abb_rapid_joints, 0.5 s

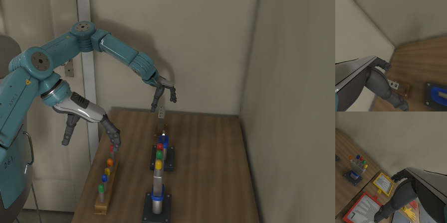R joints 134 45 -75 115 93 -102 70, 437 -175 1209, 0 0 -100, 100 0 0, 96, tips 15 -12 123, 21 106 124, 4 106 125. L joints 126 53 -118 96 68 -82 94, 583 384 993, 0 -2 -100, -64 -77 1, 96, tips 15 12 123, 24 -105 124, 6 -106 125. Torso joints 248. Camera 627 -861 1735, -2 85 -53, 100 5 4
T_ROB_R: MoveAbsJ [134.3,45.0,-75.2,114.6,93.4,-102.4,69.7], vmax, fine, tool0;
T_ROB_R: g_MoveTo 96.0;
T_ROB_R: Set_thumb [15.0,-12.0,123.1];
T_ROB_R: Set_index [21.2,105.6,124.3];
T_ROB_R: Set_middle [4.0,106.3,125.3];
T_ROB_L: MoveAbsJ [126.3,53.1,-118.2,96.3,67.9,-82.1,94.2], vmax, fine, tool0;
T_ROB_L: g_MoveTo 96.0;
T_ROB_L: Set_thumb [15.4,12.2,123.0];
T_ROB_L: Set_index [23.8,-105.4,124.4];
T_ROB_L: Set_middle [6.1,-105.8,125.4];
Set_torso [247.8];

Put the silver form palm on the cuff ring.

T_ROB_R: MoveAbsJ [134.5,44.9,-75.0,114.3,93.6,-102.6,69.6], vmax, fine, tool0;
T_ROB_L: MoveAbsJ [120.1,48.8,-120.7,80.5,71.5,-91.9,114.0], vmax, fine, tool0;
T_ROB_L: Set_thumb [15.5,11.9,123.3];
T_ROB_L: Set_index [23.7,-104.6,125.0];
T_ROB_L: Set_middle [6.0,-105.6,125.3];
Set_torso [246.2];
